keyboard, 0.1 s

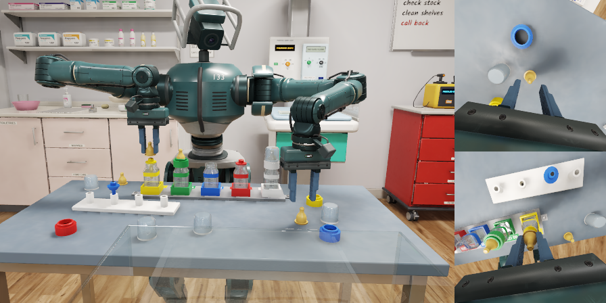R -228 211 955, 0 100 0, -100 0 6, 25. L 186 284 764, 0 100 1, -99 0 -11, 39. Base. Camera 354, 0 22 98, 100 -1 0

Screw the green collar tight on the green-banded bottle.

R> d1 f2 w1 x5 L> f11
